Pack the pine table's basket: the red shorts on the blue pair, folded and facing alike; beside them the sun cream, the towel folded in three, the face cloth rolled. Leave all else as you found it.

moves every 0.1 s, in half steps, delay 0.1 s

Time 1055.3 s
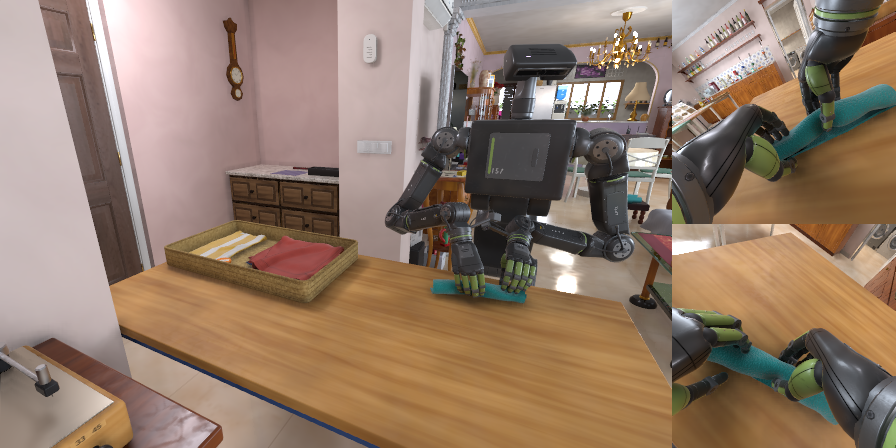C518 R601617458528596507483512402020t515527625i521561626m504562625r488556622l472557609e562592545 L621616460464587467524543587037t515479624i521427625m504427625r488426622l472425609e720600493

hold
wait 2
Ri500498500 L502490500
L504480498
Rl500499500 L506476498
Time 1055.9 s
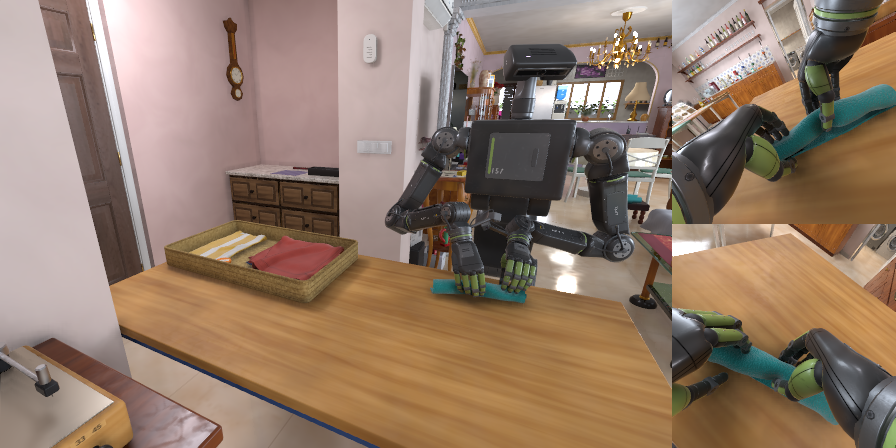C518 R601617458528596507483512402020t515527625i521561626m504562626r488555622l472557609e562592545 L621615460464587467524543587037t515479624i521427625m504427625r488426622l472425609e720600493

R500498500t500504499i499497499r500499500 L506478496
R498494500 L510474484502506498500e508494474
R498488502 L514470470504510498500
R498484502m500499500 L516468464506512496500
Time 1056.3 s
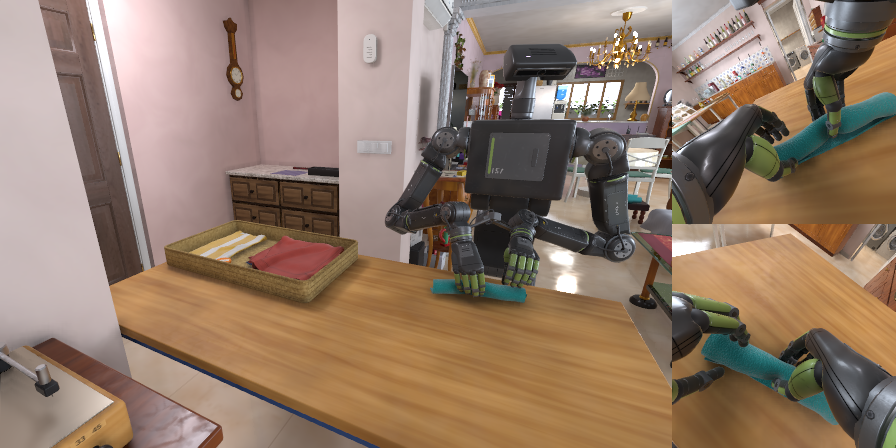C518 R601616458528596507483512402019t515527625i521560626m504562626r488555622l472556609e562592544 L622610459464588468526542587037t515479624i521427625m504427625r488426622l472425609e720599491

R498484500 L516468464506512496500
R494480500 L514470466506514496500
R492476498 L512472468506514498500
R490474496 L510472468504512498500
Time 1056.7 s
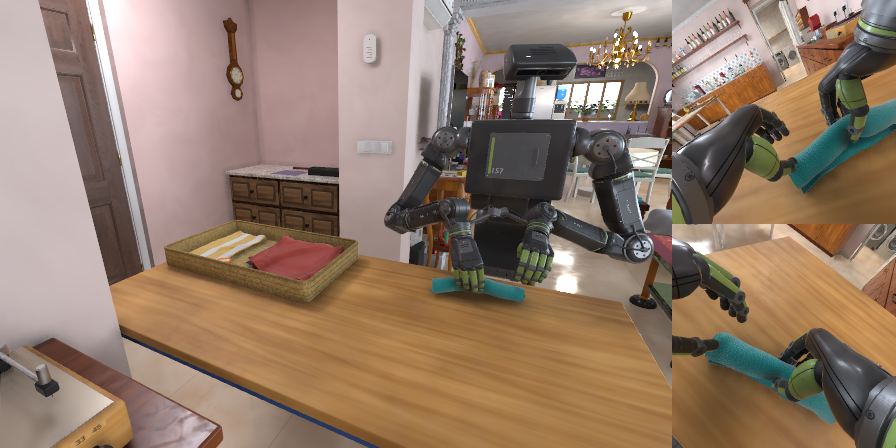C518 R600613458528596507483512402019t514527625i521560626m504561626r488555622l472556609e561591544 L625604451464590475535538586037t515479624i521427625m504427625r488426622l472425609e724596481

R490474496 L510472468504512496500
R490474496 L512472468506512496500
R490474496 L512472468506512498500e518470446
R492474496 L510472468504512498500
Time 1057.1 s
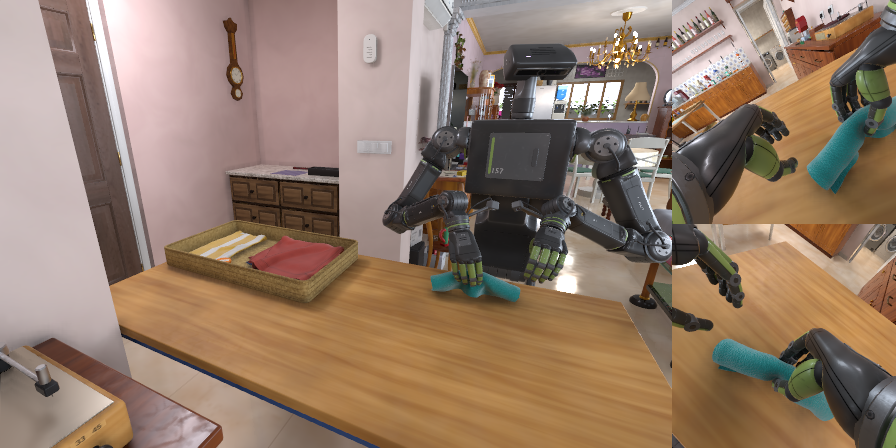C518 R598607457528596507483512402019t514527625i521560626m504561626r488555622l472556609e559590541 L628598444464592482544534583037t515479624i521427625m504427625r488426622l472425609e727592471

R492474496 L510472470504512498500
R494484500 L506482484504508498500
R498492502
L500498502
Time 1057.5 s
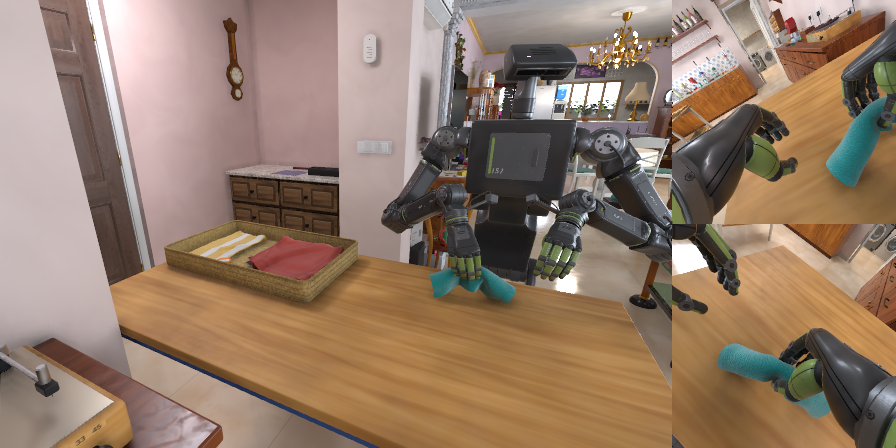C518 R596603456528596507483512402019t514527625i521560626m504561626r488555622l472556609e557589538 L629593439464593488551530580037t515479624i521427625m504427625r488426622l472425609e730586461

hold
hold
hold
hold
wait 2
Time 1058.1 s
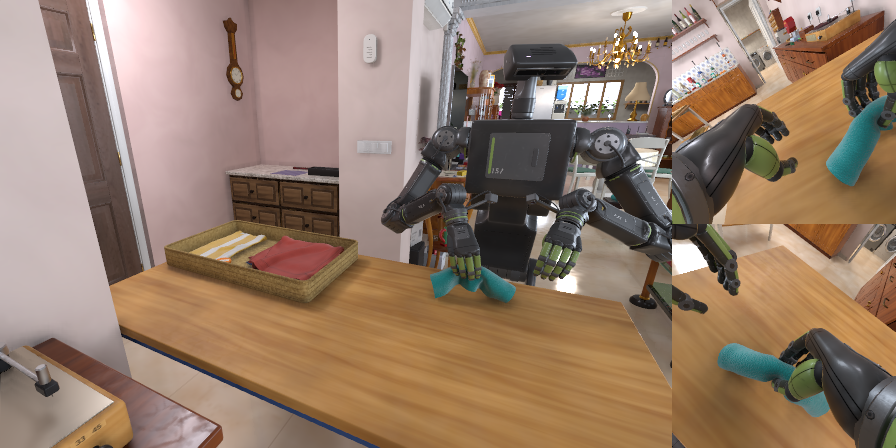C518 R596603456528596507483512402019t514527625i521560626m504561626r488555622l472556609e557588538 L629593439464593488551530580037t515479624i521427625m504427625r488426622l472425609e730586461

hold
R494484500500498498500 L498496494500504498500
R488470498500496496500 L494492488502510498500
R484464498500496496500 L494490484504512498500
R486464500500496496500e480482490 L494488484504512498500
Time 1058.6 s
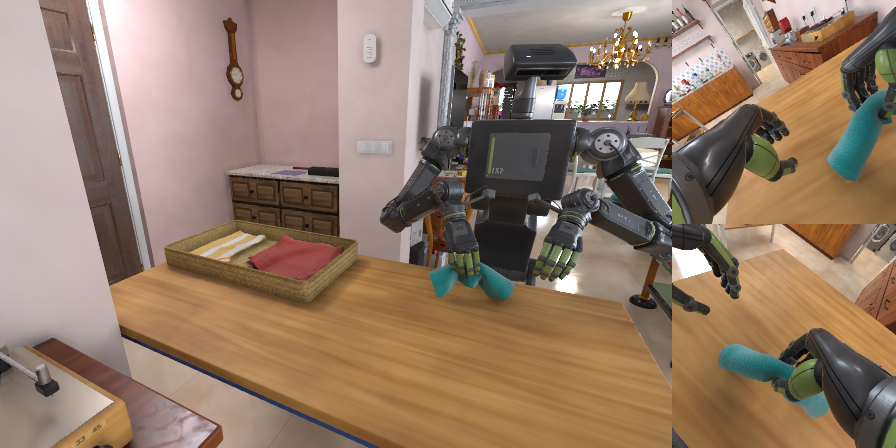C518 R595599456529595508485513402019t515527625i521560626m504561626r488555622l472556609e556587537 L628592437465593491555528578037t515479624i521427625m504427625r488426622l472425609e730585459

R486462500498494496500e480482490 L494490484502510498500
R486464500498494496500 L492490486502512498500
R486464500500496494500 L492488486504512498500
R486464500500496494500 L494488486504510496500
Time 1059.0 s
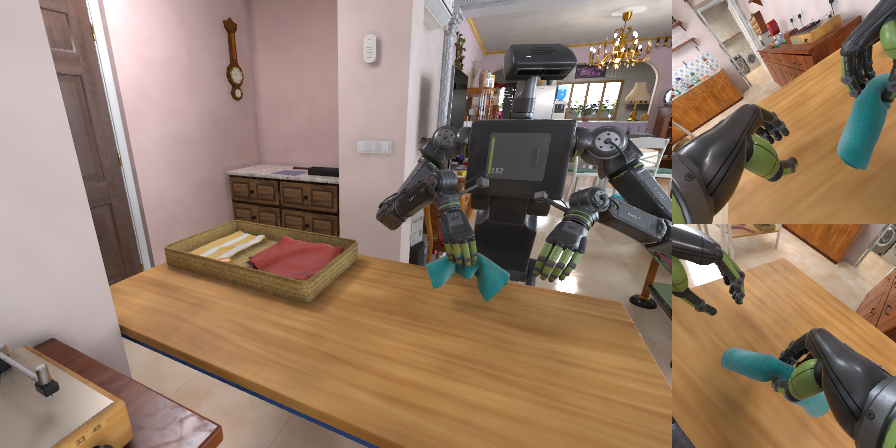C518 R591592456532594508489512401019t515527625i521560626m504561626r488555622l472556609e552584535 L627591434467594496563525574037t515479624i521427625m504427625r488426622l472425609e730581453

R482470502500488496500 L492490492502510498500
R480476506500478498500 L490492498502512498500
R480478508500474498500 L488492502504512498500
R478478510500474498500 L488494502504512496500
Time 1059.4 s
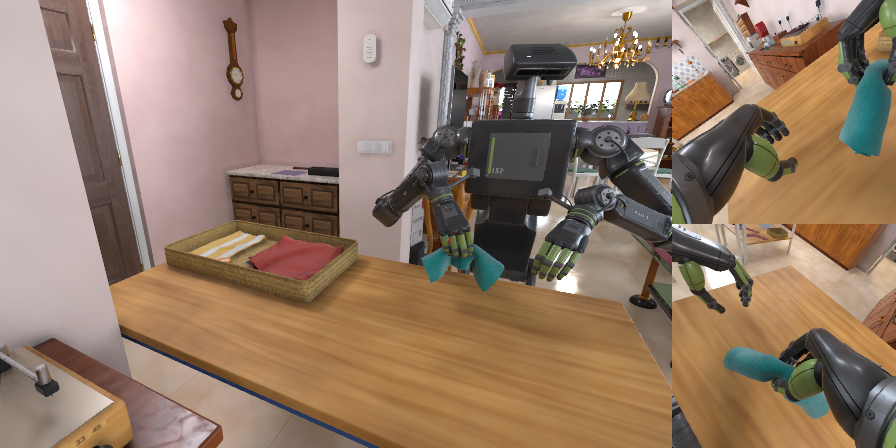C518 R588586456533594512501512401019t515527625i521560626m504561626r488555622l472556609e549581533 L625589432469595501569522569037t515479624i521427625m504427625r488426622l472425609e729578449

R478478508498476498500 L488492504502512498500
R480478508498476498500 L490492502502512498500
R480478508500476498500 L490492502504510498500
R480478508500476498500 L488492502504510498500
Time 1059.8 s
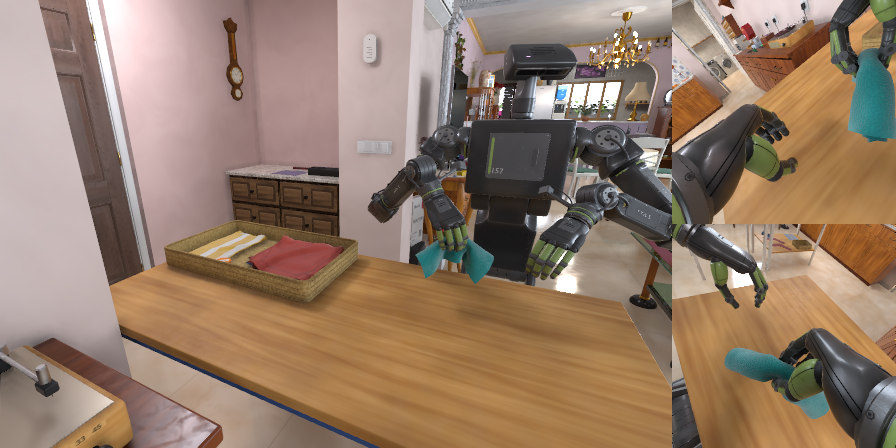C518 R583581458532593517520511403019t515527625i521560626m504561626r488555622l472556609e545577533 L622588432471596506576519563037t515479624i521427625m504427625r488426622l472425609e726576446

R480478508500474498500 L488494502504512496500
R480478510500474498500 L488492502502512498500
R480478508500476498500 L488492504502512498500
R480480510500476500500 L490492504504510498500
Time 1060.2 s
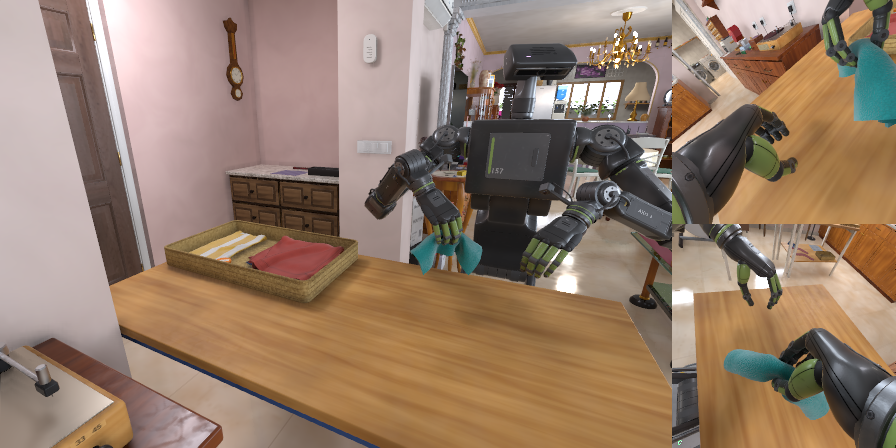C518 R578577460529593523538511408018t515527625i521560626m504561626r488555622l472556609e542573531 L619587433474596510581516556037t515479624i521427625m504427625r488426622l472425609e723574443

R482484512500474500500e484476494 L494494502504508498500
R484486514500474498500e478472502 L496496500502506498500
R486488516500476498500e482476502 L498496498500506498500
R486490516500476498500e482476502 L498496498502506498500
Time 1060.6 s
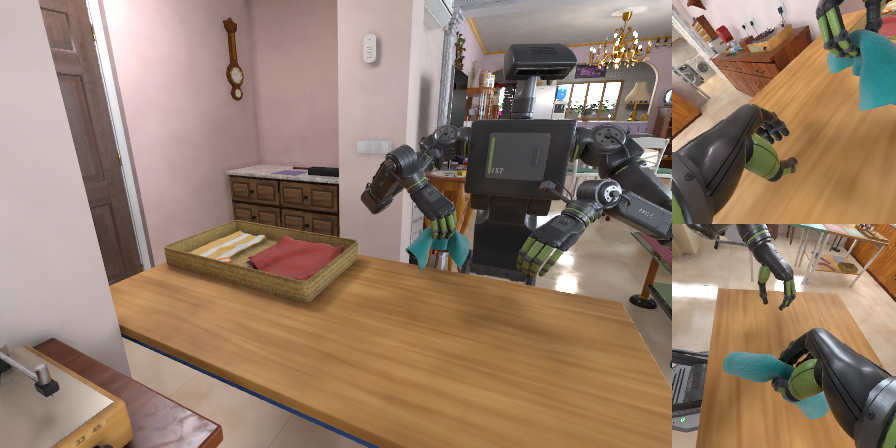C518 R574574462525593528555510417018t515528625i521560626m504561626r488555622l472556609e538568530 L618586433476596514585513552037t515479624i521427625m504427625r488426622l472425609e721573440

R486490516500476500500e480470502 L498496498502506500500
R486490516500476500500e480468502 L498496500502506500500
R486490516500476498500e482468502 L498494500
R488490516500474498500e482468502 L496496500500504498500
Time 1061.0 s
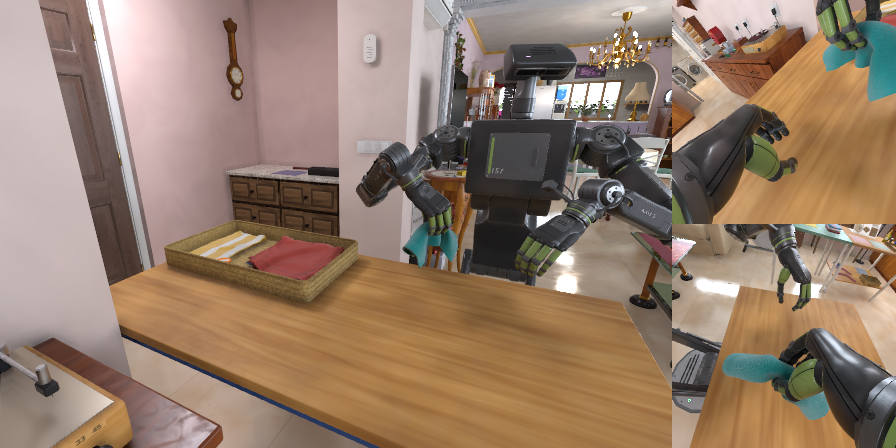C518 R570572466520593532569510429018t515528624i521560626m504561626r488555622l472556609e534562531 L617586432478596516587512548037t515479624i521427625m504427625r488426622l472425609e720572439

R486490518500476500500e484468500 L496496500502506498500
R486490518500476500500e486470500 L498496500502506498500
R488490516500476498500e488472498 L498494498500506500500
R488490516500474498500e488470496 L498496498502506500500
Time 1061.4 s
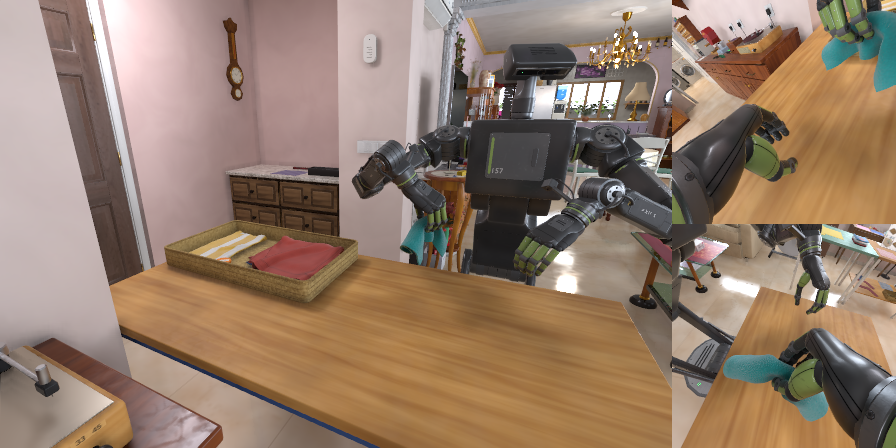C518 R567571469514592535582509443018t515528624i521560626m504561626r488555622l472556609e530555531 L616585432480596518589510545037t515479624i521427625m504427625r488426622l472425609e718571438

R486488516500474500500e488468496 L498496498502506498500
R486488516500478500500e490472496 L498496500
R492492510500486500500e496486498 L500496500500502500500
Re500496496
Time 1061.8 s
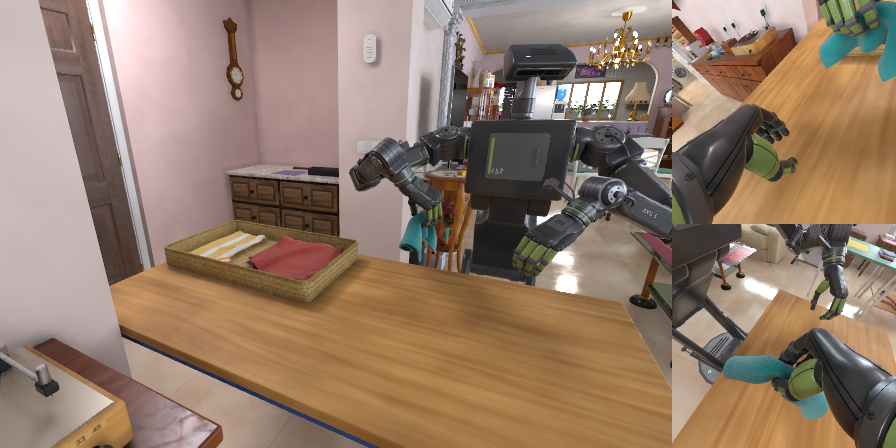C518 R563569472508592537590509458018t515528624i521560626m504561626r488555622l472556609e528548531 L616585432482596520590509542037t515479624i521427625m504427625r488426622l472425609e717570437

hold
hold
hold
hold
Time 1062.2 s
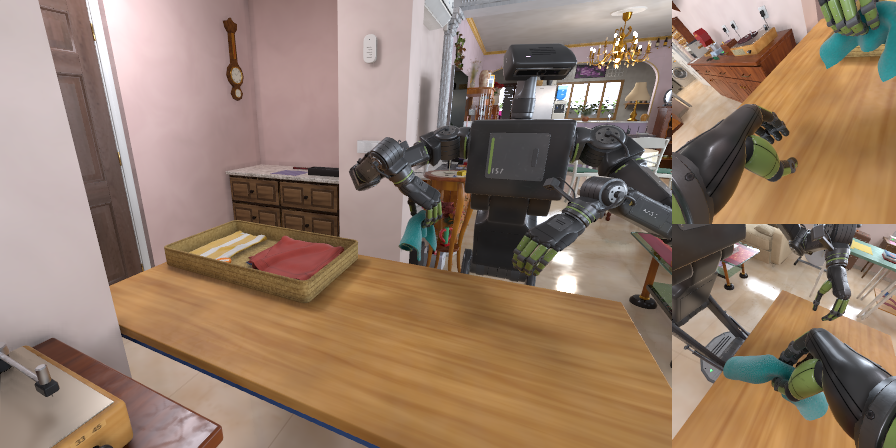C518 R563569472508592538591509459018t515528624i521560626m504561626r488555622l472556609e528548531 L616585431481596520591509541037t515479624i521427625m504427625r488426622l472425609e717570437

R502498502
hold
hold
hold
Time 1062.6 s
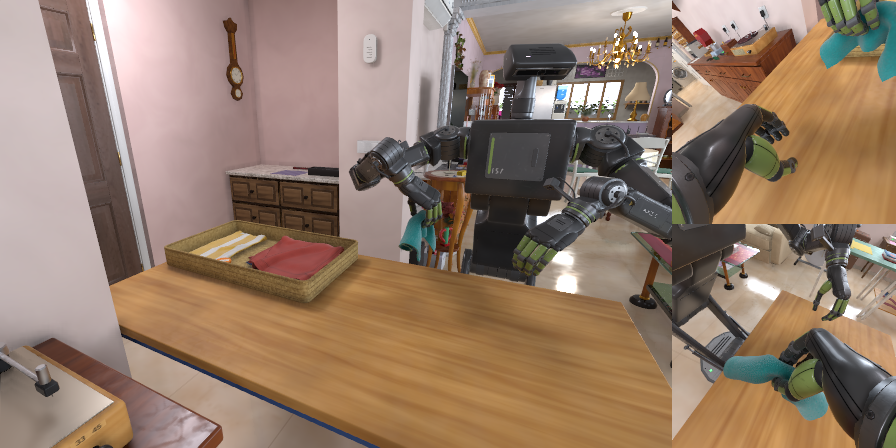C518 R563569472508592537591509459018t515528624i521560626m504561626r488555622l472556609e528548531 L616585431481596520591509541037t515479624i521427625m504427625r488426622l472425609e717570437

hold
hold
hold
hold
hold
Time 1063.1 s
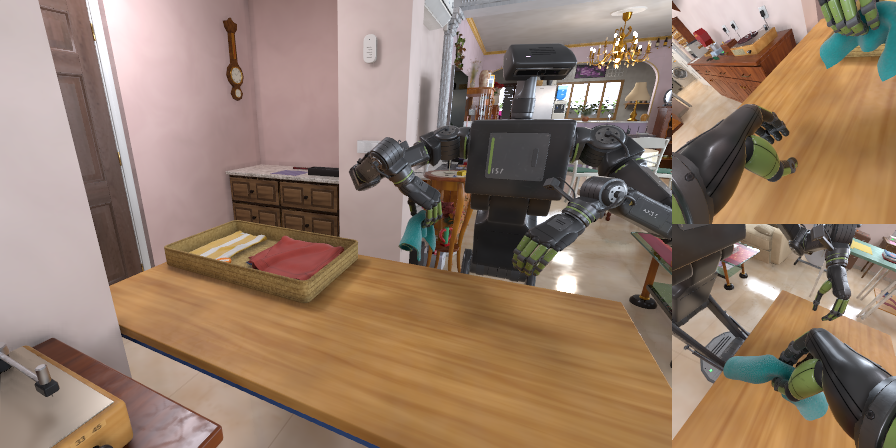C518 R563569472508592538591509459018t515528624i521560626m504561626r488555622l472556609e528548531 L616585431481596520591509541037t515479624i521427625m504427625r488426622l472425609e717570437

hold
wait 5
B500497500
B500493500
B500487500
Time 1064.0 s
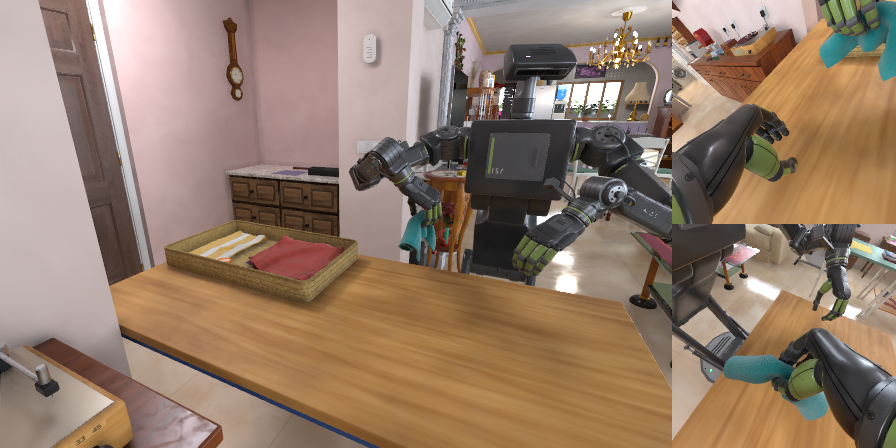C518 R563569472508592538591509459018t515528624i521560626m504561626r488555622l472556609e527548531 L615585431481596520591509541037t515479624i521427625m504427625r488426622l472425609e717570437

B500481500
B500476500
B500471500
B500466500
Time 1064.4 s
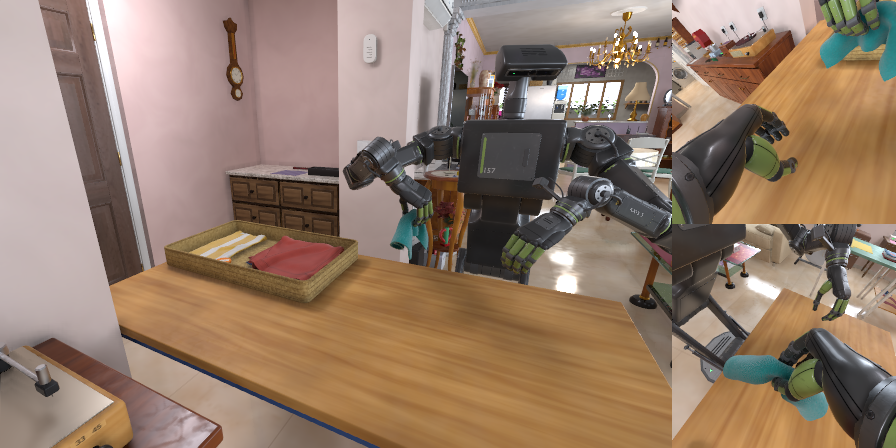C518 R557569476508592538591509459018t515528624i521560626m504561626r488555622l472556609e521548535 L609585435481596520591509541037t515479624i521427625m504427625r488426622l472425609e710570440

B500462500
B500458500
B500453500
B500450500
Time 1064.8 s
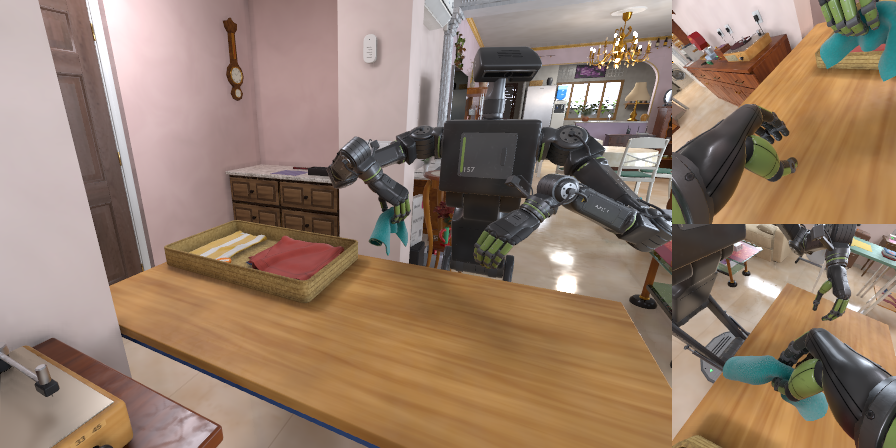C518 R542569483508592538591509459018t515528624i521560626m504561626r488555622l472556609e506548542 L595585442481596520591509541037t515479624i521427625m504427625r488426622l472425609e696570448

B500446499
B500443499
B500440500
B500438500
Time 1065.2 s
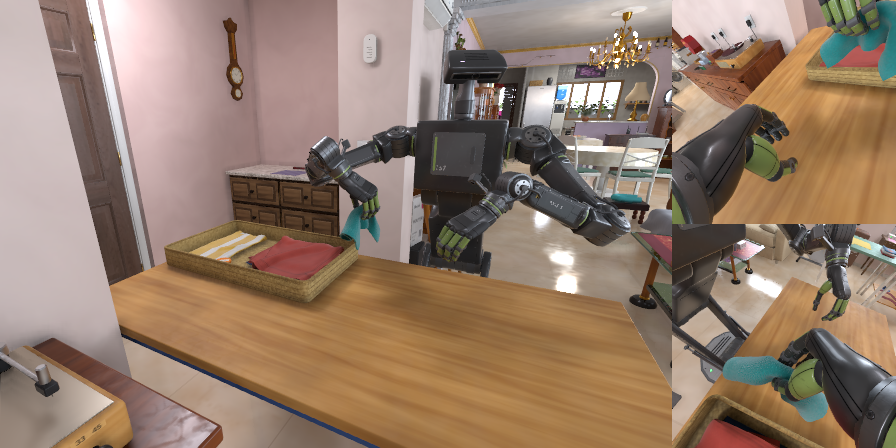C518 R522569494508592538591509459018t515528624i521560626m504561626r488555622l472556609e486548553 L574585453481596520591509541037t515479624i521427625m504427625r488426622l472425609e675570459

B500437500
B500435500
B500433500
B500433500
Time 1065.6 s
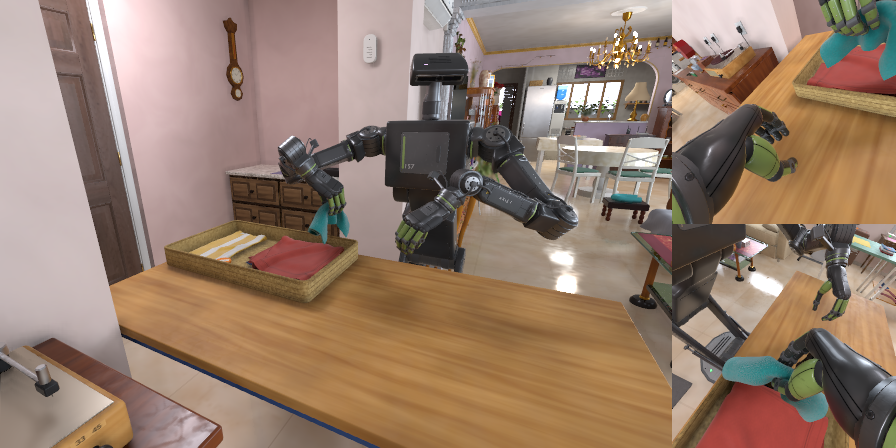C518 R497569507508592538591509459018t515528624i521560626m504561626r488555622l472556609e461548566 L549585466481596520591509541037t515479624i521427625m504427625r488426622l472425609e651570471

B500433499
B500433499
B500434500
B500436500
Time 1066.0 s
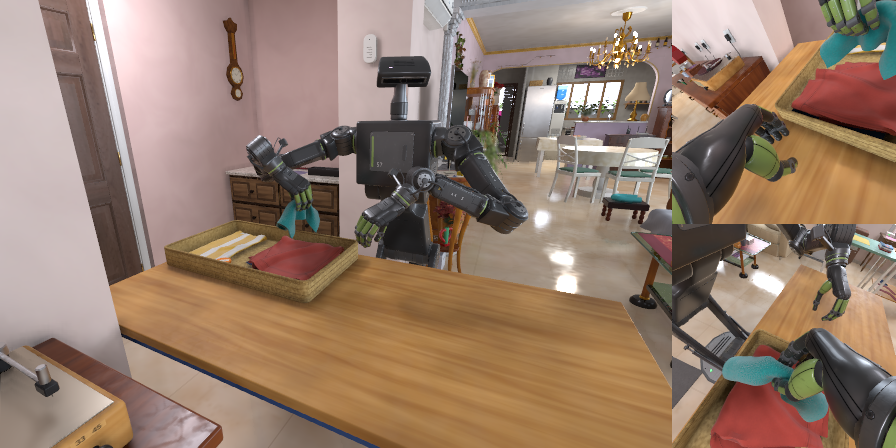C518 R471569521508592537591509459018t515528624i521560626m504561626r488555622l472556609e435548580 L523585480481596520591509541037t515479624i521427625m504427625r488426622l472425609e624570485

B500437500
B500438500
B499440500
B499444500
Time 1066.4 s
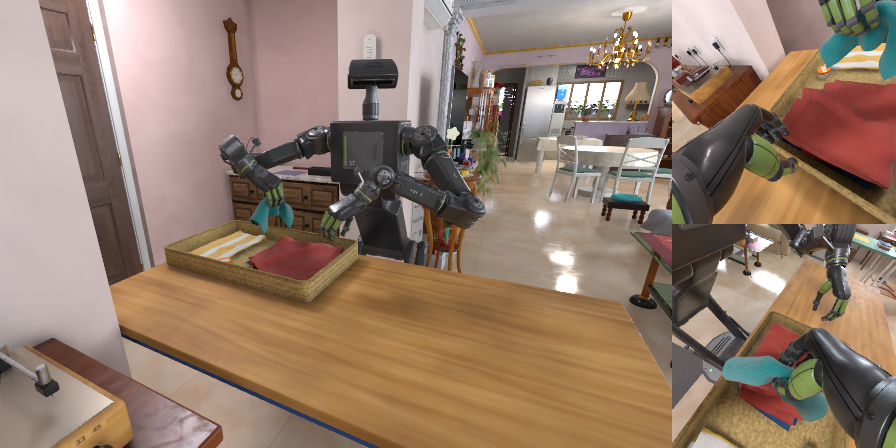C518 R446569534508592537591509459018t515528624i521560626m504561626r488555622l472556609e411548593 L498585493481596520591509541037t515479624i521427625m504427625r488426622l472425609e600570498

R504498502500500500500 B500447500
B500451500
B500455500
B500459500
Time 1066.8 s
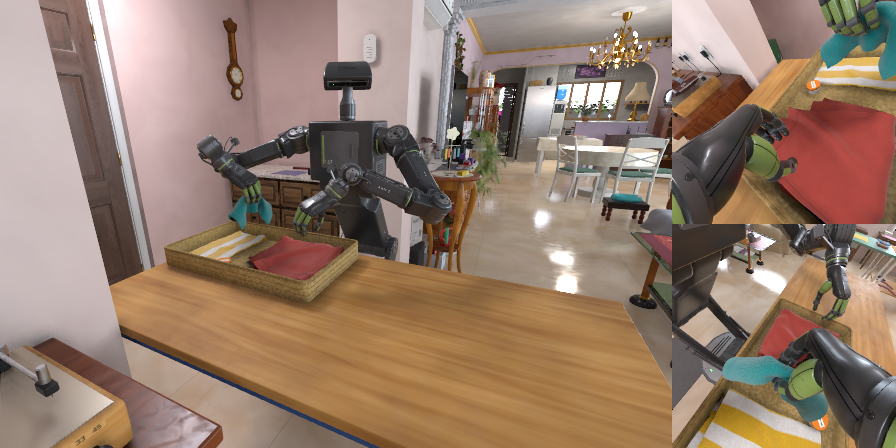C518 R425569546508592537591509459018t515528624i521560626m504561626r488555622l472556609e390548604 L477585504481596520591509541037t515479624i521427625m504427625r488426622l472425609e579570509

R504496500 B500464499
B500468499
B500473500
B500477501
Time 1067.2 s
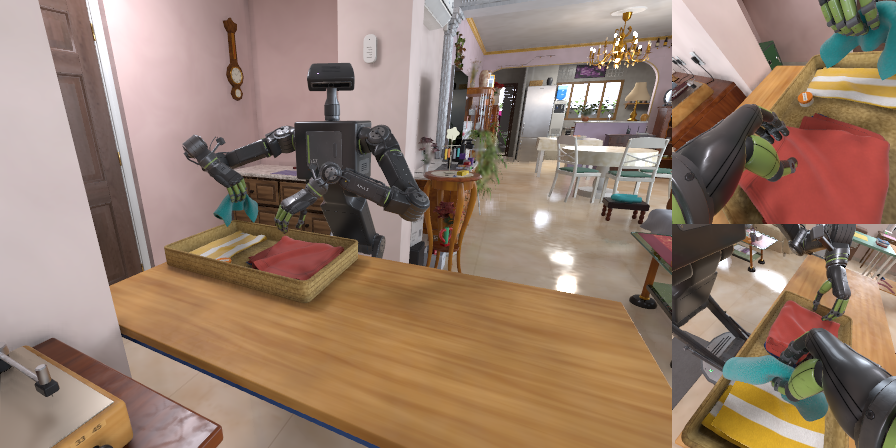C518 R411569553508592537591509458018t515528624i521560626m504561626r488555622l472556609e376548612 L463585512482596520591509541037t515479624i521427625m504427625r488426622l472425609e565570517

B500483500
B500489500
B500494500
hold
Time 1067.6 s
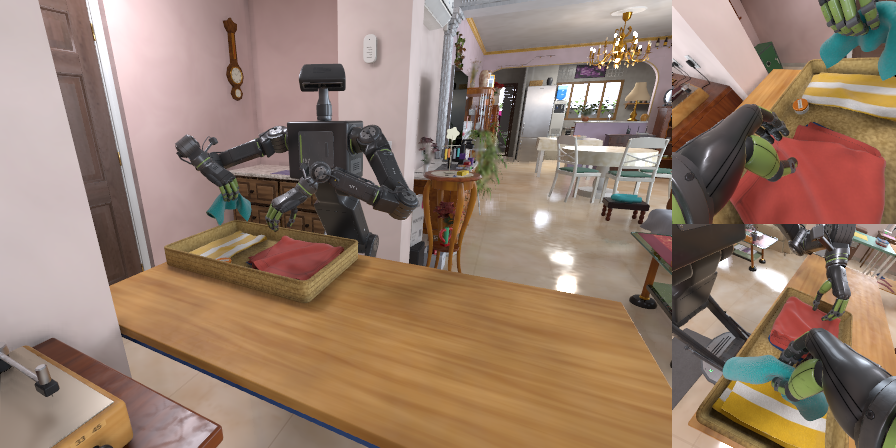C518 R404569557509592537591508458018t515528624i521560626m504561626r488555622l472556609e369548615 L456585516482596520591509541037t515479624i521427625m504427625r488426622l472425609e558570520

hold
hold
hold
hold
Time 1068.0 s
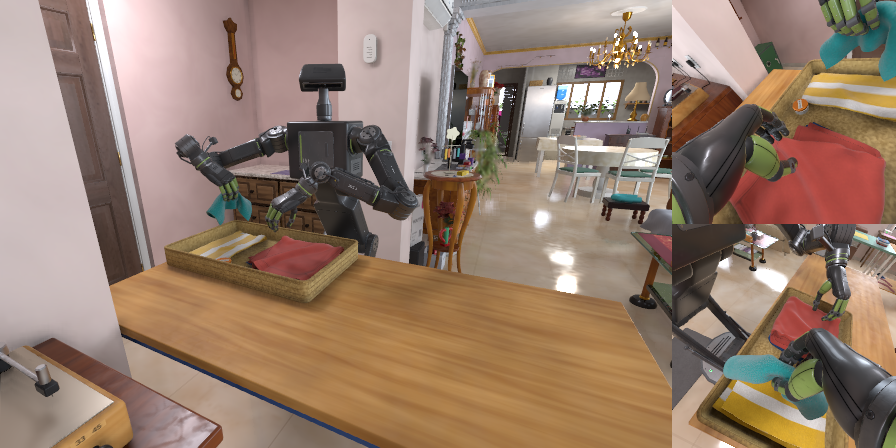C518 R404569557508592537591509459018t515528624i521560626m504561626r488555622l472556609e368548615 L456585515481596520591509541037t515479624i521427625m504427625r488426622l472425609e558570521

hold
hold
hold
hold
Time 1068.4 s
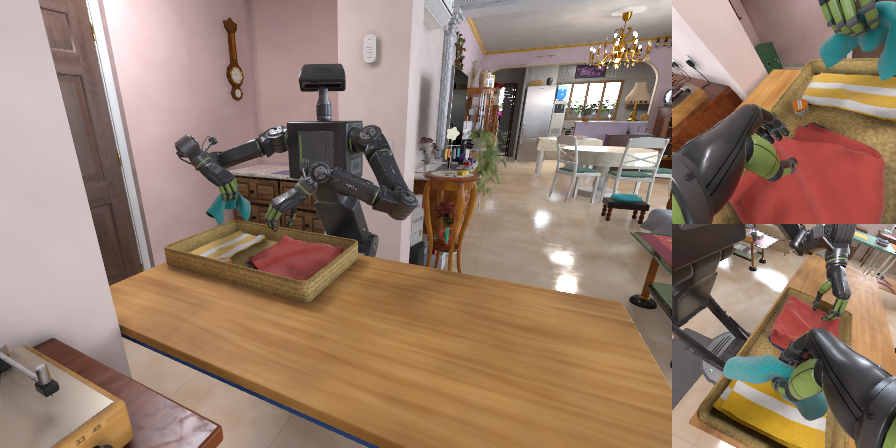C518 R404569557508592537591509459018t515528624i521560626m504561626r488555622l472556609e368548615 L456585516481596520591509541037t515479624i521427625m504427625r488426622l472425609e557570520

hold
hold
hold
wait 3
R498516502500500502500
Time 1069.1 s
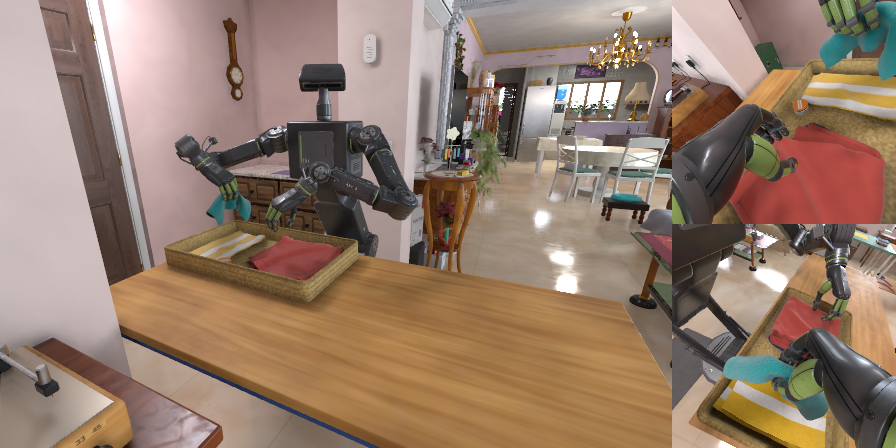C518 R404569557508592538591509459018t515528624i521560626m504561626r488555622l472556609e368548615 L456585516481596520591509541037t515479624i521427625m504427625r488426622l472425609e557570520

R494534502502500504500
R492542504504502506500
R492540504502502506500
R494540504502500506500
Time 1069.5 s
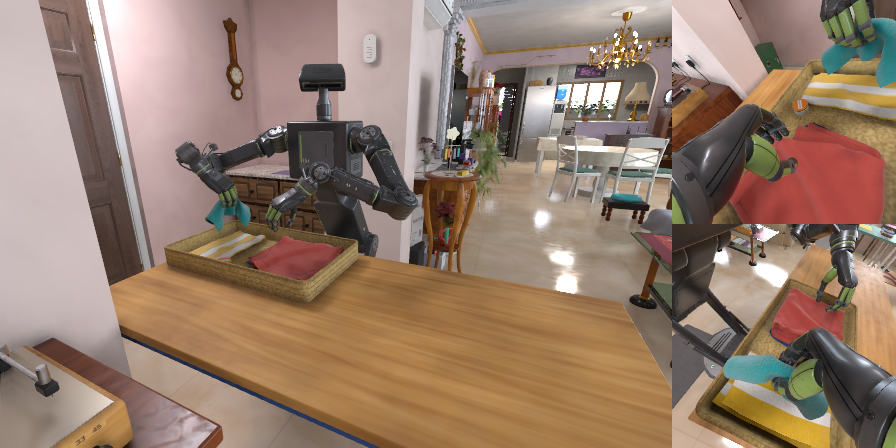C518 R402576557506592539590512458017t515528624i521560625m504561626r488555622l472556609e369550616 L456585516481596520591509541037t515479624i521427625m504427625r488426622l472425609e557570521

R492540502502500506500
R492540502502502506500
R494540504502502506500
R504532498
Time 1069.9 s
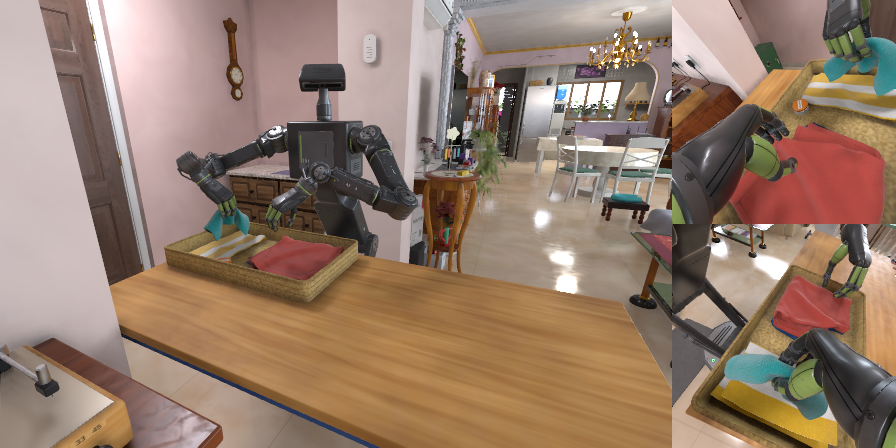C518 R400585557502591541589517457017t515528624i521559625m504561626r488555622l472556609e369552618 L456585516481596520591509541037t515479624i521427625m504427625r488426622l472425609e557570520

R514524494500500504500
R518520492
R520520492502500504500
R520520492
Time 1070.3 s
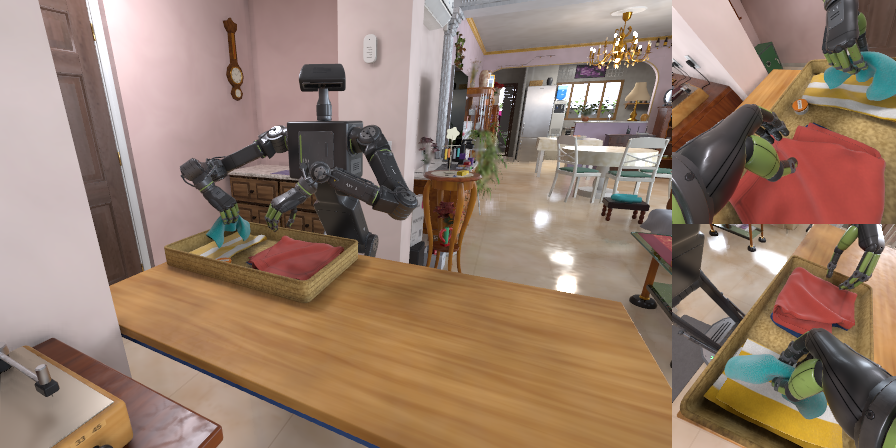C518 R402591556500591541588519457017t515528624i521559625m504561626r488555622l472556609e371555617 L456585516481596520591509541037t515479624i521427625m504427625r488426622l472425609e557570520

R520518492500500502500
R520512492
R522506490
R524504490
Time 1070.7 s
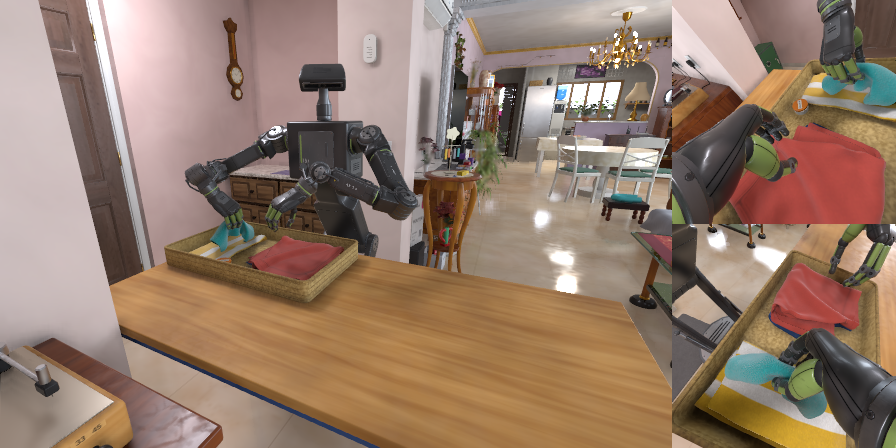C518 R406595554499591542588520457017t515528624i521559625m504561626r488555622l472556609e372557615 L456585516481596520591509541037t515479624i521427625m504427625r488426622l472425609e557570520

R524502490498500498500
R524502490
R524502490
R522502490500500498500
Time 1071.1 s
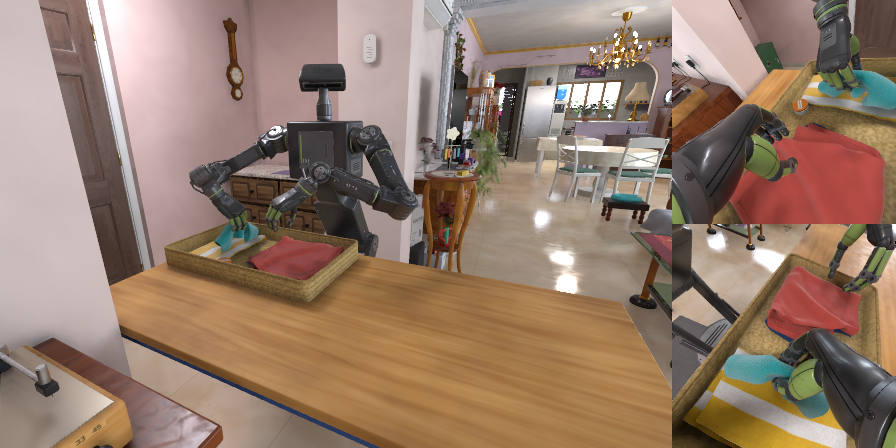C518 R411596551500591541588519457017t515528624i521559625m504561626r488555622l472556609e374559612 L456585516481596520591509541037t515479624i521427625m504427625r488426622l472425609e557570520

R524502490
R524502490498500498500
R522502492
R514500496
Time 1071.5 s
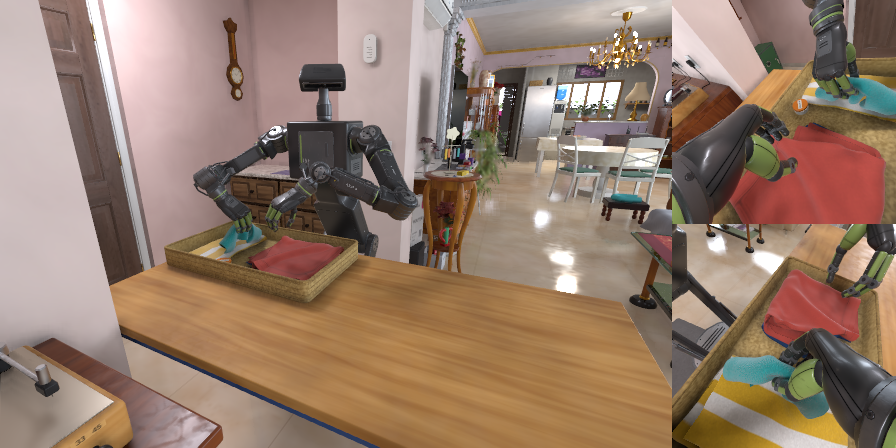C518 R416597549501591541589518457017t515528624i521559625m504561626r488555622l472556609e376560609 L456585516481596520591509541037t515479624i521427625m504427625r488426622l472425609e557570520

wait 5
R500498502
hold
hold
R508498498500500498500
R516500494
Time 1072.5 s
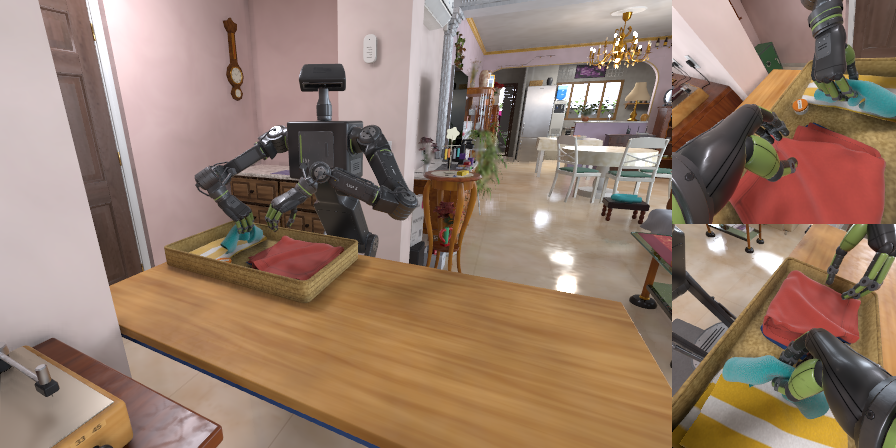C518 R417597548501591541589518457017t515528624i521559625m504561626r488555622l472556609e376561608 L456585516481596520591509541037t515479624i521427625m504427625r488426622l472425609e557570520

R520502492500500498500
R520502492498500496500
R520500492
R520500492498498498500
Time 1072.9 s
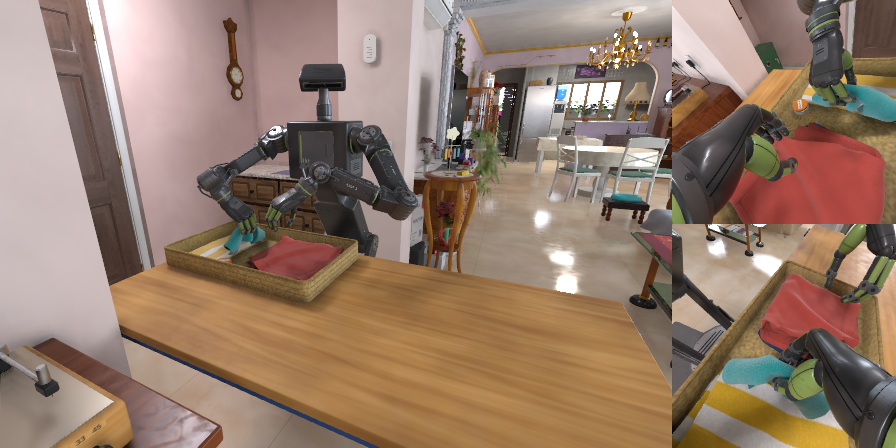C518 R421598546504591540589515457017t515528624i521559625m504561626r488555622l472556609e378562606 L456585516481596520591509541037t515479624i521427625m504427625r488426622l472425609e557570520

R518504492498498496500
R518508492496500494500
R518510494496502492500
R518510494496500492500
